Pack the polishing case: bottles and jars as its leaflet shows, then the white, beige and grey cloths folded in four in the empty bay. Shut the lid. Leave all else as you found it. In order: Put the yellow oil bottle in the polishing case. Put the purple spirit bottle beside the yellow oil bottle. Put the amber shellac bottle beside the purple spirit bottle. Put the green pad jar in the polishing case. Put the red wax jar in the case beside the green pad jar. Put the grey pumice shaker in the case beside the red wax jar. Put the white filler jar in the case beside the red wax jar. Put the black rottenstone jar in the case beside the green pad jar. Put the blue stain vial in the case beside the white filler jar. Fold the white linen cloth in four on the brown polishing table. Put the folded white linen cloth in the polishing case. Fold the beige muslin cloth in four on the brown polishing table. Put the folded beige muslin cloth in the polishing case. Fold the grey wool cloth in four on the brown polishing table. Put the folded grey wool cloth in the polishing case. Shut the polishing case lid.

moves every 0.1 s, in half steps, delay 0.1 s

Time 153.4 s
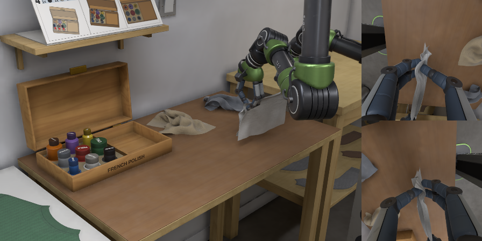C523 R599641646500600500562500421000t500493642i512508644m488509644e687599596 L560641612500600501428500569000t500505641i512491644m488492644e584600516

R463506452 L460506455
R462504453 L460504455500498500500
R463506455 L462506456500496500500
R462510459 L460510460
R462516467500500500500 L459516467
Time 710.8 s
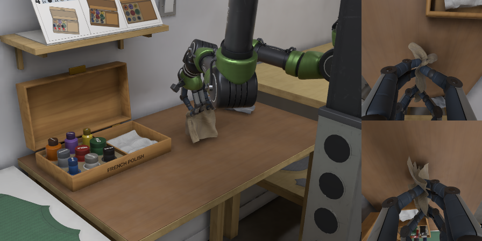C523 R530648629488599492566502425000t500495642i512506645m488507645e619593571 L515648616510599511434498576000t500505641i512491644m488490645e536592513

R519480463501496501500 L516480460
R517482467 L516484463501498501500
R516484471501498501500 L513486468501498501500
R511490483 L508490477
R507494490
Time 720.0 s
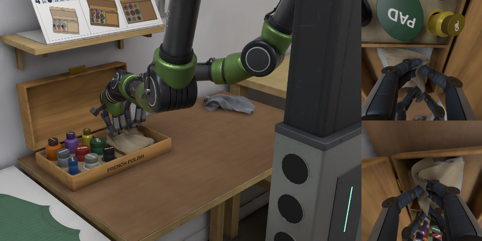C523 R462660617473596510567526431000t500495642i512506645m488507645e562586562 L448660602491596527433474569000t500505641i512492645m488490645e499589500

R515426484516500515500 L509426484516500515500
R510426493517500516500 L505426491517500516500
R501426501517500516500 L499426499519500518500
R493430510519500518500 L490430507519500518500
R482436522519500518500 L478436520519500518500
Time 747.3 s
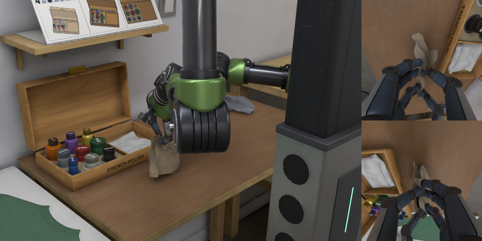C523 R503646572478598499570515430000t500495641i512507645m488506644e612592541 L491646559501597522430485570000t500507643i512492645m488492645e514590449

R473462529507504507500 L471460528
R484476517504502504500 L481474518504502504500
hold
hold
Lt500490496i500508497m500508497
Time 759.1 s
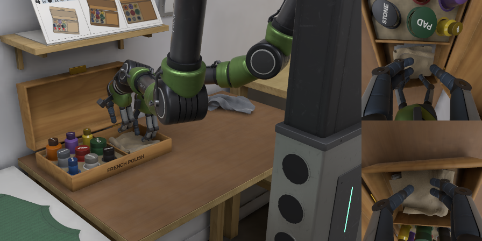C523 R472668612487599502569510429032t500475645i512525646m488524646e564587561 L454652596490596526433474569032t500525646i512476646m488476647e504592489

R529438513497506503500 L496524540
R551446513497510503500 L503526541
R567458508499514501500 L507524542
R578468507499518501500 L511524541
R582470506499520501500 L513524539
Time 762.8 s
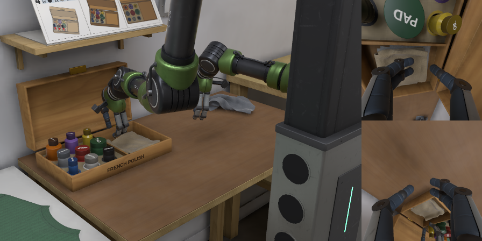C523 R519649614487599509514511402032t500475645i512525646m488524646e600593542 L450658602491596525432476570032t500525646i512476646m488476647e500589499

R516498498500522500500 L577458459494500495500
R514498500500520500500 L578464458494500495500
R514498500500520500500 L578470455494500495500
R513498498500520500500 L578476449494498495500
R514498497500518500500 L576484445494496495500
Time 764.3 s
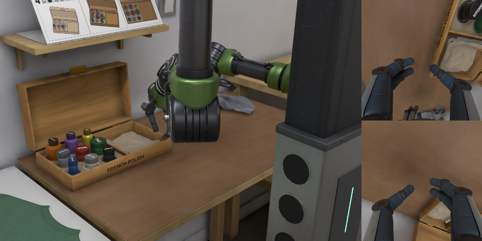C523 R527649614491599513479511403032t500475645i512525646m488524646e600593542 L491647572499599515425489565032t500525646i512476646m488476647e511593467

R501498499 L503500497
L501500499
hold
B500498500
B500492500
B500482500
B500473500
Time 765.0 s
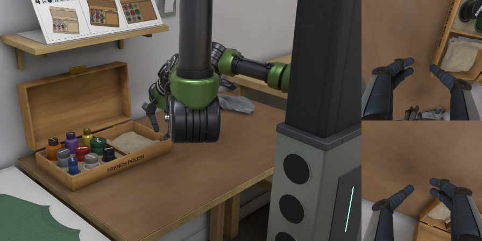C523 R527648614491599513479511403032t500475645i512525646m488524646e601593543 L491648573499599515425489565032t500525646i512476646m488476647e512593467

B500464501
B500456501
B499449500
B499444500
B500440501
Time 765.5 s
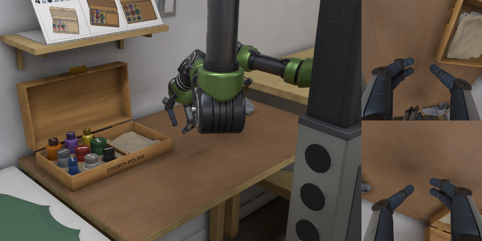C523 R543649627491599513479511403032t500475645i512525646m488524646e617593556 L507648586499599515425489565032t500525646i512476646m488476647e528593480

B500437501
B500435501
B500435501
B500436501
B499438500
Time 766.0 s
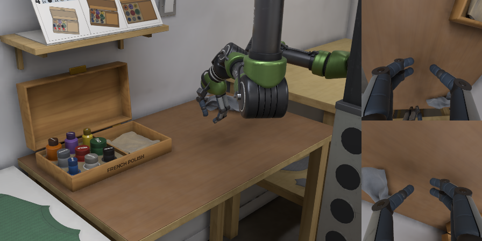C523 R568649649491599513480511403032t500475645i512525646m488524646e642593578 L533648608499599515425489565032t500525646i512476646m488476647e554593502

B499441500
B500446500
B500452501
B500459501
B500467500
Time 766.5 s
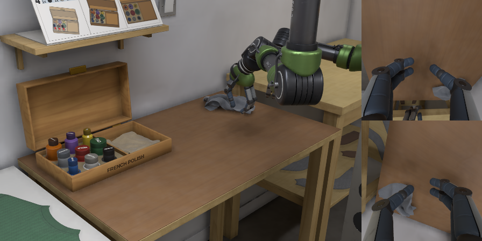C523 R592649669490599512480510403032t500475645i512525646m488524646e666593598 L557647628498599515425489565032t500525646i512476646m488476647e577593522

B500476500
B500485500
B500493500
hold
hold
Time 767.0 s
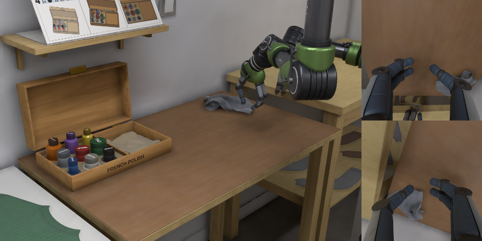C523 R601649677490599512480510403032t500475645i512525646m488524646e675593605 L565648635498599515425489565032t500525646i512476646m488476647e586593529

hold
hold
hold
R490510516497506500500t500498500i500501500m500502500 L500500492t500502500i500498500m500498500
R475520532494512500500t500496500i500503500m500504500 L492504482499502499500t500504500i500496500m500496500
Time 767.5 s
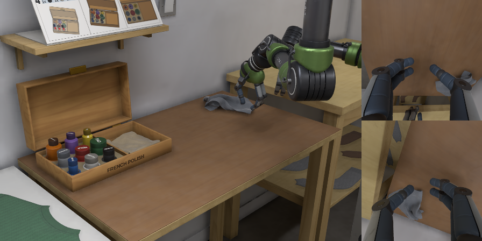C523 R600649677491599513480511403032t500475645i512525646m488524646e675593605 L565648635499599515425489565032t500525646i512476646m488476647e586593529

R457530551493518499500 L485506469
R448538561492522500500t500496500i500504500m500504500 L479508464497504497500t500503500i500496500m500496500
R442542569490526499500t500497500i500503500m500503500 L479508461t500503500i500497500m500497500
R441544571490528499500t500496500i500504500m500504500 L479510458496504499500t500504500i500496500m500496500
R442546572490528499500i500504500m500504500 L481510457
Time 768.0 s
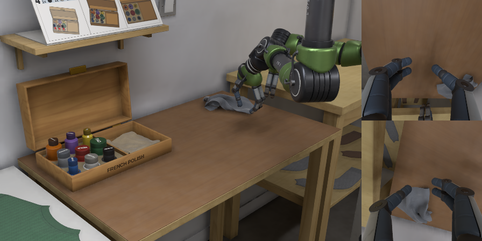C523 R592655687492599508468505405041t500470645i512529647m488528647e661593615 L562649630500599513426491566041t500530646i512471646m488471647e587592525

R442546572490528499500t500496500i500504500m500504500 L479508458497504497500t500503500i500497500m500496500
R445550569490526499500i500503500m500503500 L481508459t500504500i500496500m500496500
R451554563492522500500 L481508462499504499500i500496500m500496500
R464558546494514500500 L484508465t500504500i500496500m500497500
R475558529t500499500m500501500 L487506471t500503500i500497500m500497500
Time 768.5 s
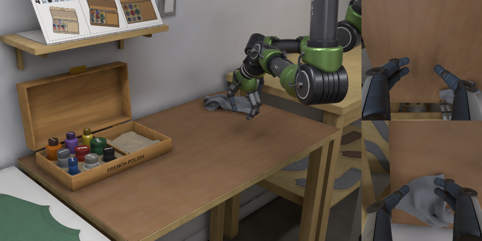C523 R580666702494600502450499413050t500466645i512533646m488533646e639585633 L558651621502599511427494568052t500535646i512466646m488466647e590591519

R489550514 L490502476
R494538506 L492502482
R499522501
R500510500
hold
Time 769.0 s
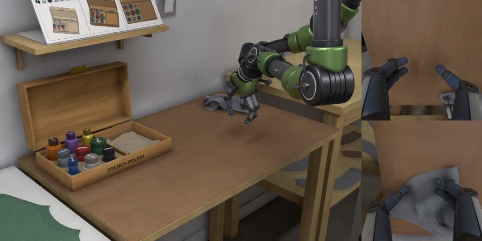C523 R577676706494600501448498415052t500465645i512534646m488534646e629577642 L555652617502599511428494569057t500538646i512464646m488463647e592591516

hold
Rt500507499i500494499m500494499
Rt500515497i500489498m500489498
Rt500521495i500484497m500485497
Rt500514496i500488498
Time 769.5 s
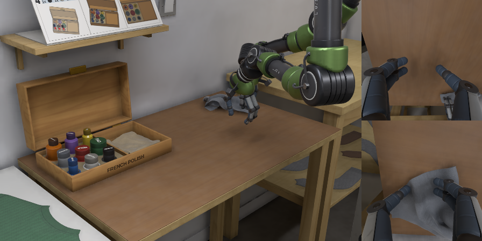C523 R576676706494600501448498415041t500471644i512529645m488529646e628576643 L555652617502599511428494569057t500538646i512464646m488463647e592591516

Rt500506499i500493500m500494500
Rt500497502i500500501m500500501
Rt500490504i500506502m500506502
Rt500487504i500510502m500509502
Ri500510503m500508502
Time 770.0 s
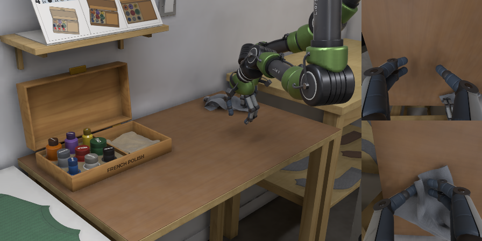C523 R576676706494600501448498415022t500480643i512519644m488521645e628577643 L555652617502599511428494569057t500538646i512464646m488463647e592591516

Rt500491502i500509502m500505501
Rt500492501i500507501
Rt500493501
Rt500498501i500502501m500499500
Rt500506499i500495500m500495499
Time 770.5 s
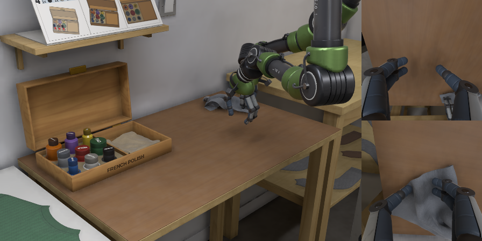C523 R576676706494600501448498415041t500470645i512529646m488528647e628577643 L555652617502599511428494569057t500538646i512464646m488463647e592591516

Rt500514497i500488498m500489498
Rt500521493i500483496m500485496
Rt500515495i500487497m500489497
Rt500506499i500494499m500495499
Rt500498502i500499501m500500501
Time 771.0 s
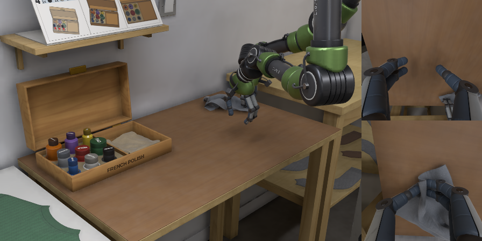C523 R576677706494600501448498415008t500490640i512514643m488514643e628577643 L555652617502599511428494569057t500538646i512464646m488463647e592591516

Rt500496503i500501502
Rt500493503i500505502m500504502
Rt500490503i500508502m500508502
Rt500490503i500509502m500508502
Rt500491502i500509502
Rt500492502i500507502
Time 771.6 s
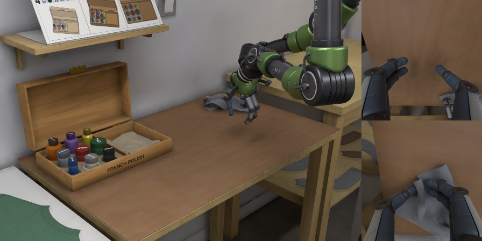C523 R576676706494600501448498415022t500481644i512519645m488521646e628577643 L555652617502599511428494569057t500538646i512464646m488463647e592591516

Rt500500501i500500501m500498500
Rt500506499i500495500m500495499
Rt500512497i500491498m500491498
Rt500513495i500490497m500490497
Rt500507498i500494499m500494499
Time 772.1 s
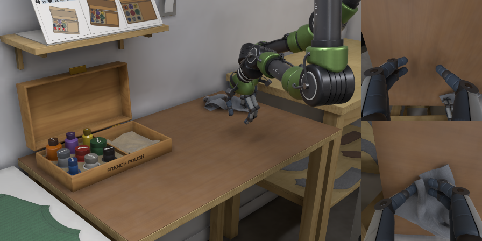C523 R576676706494600501448498415018t500483644i512518646m488518646e628577643 L555652617502599511428494569057t500538646i512464646m488463647e592591516

Rt500501500i500498500m500498500
Rt500497502i500501501m500501501
Rt500496502i500502501m500502501
R503498500t500494503i500505502m500504502
Rt500499501i500501501m500500501
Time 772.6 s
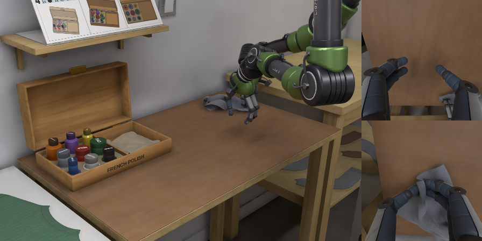C523 R576676706494600501448498415010t500487643i512513644m488514645e628577643 L555652617502599511428494569057t500538646i512464646m488463647e592591516

R501498499t500504499i500497500m500496499
R503498497t500508497i500494498m500493497
Rt500509496i500493498m500492497
Rt500513494i500489496m500489496
Rt500510496i500491497
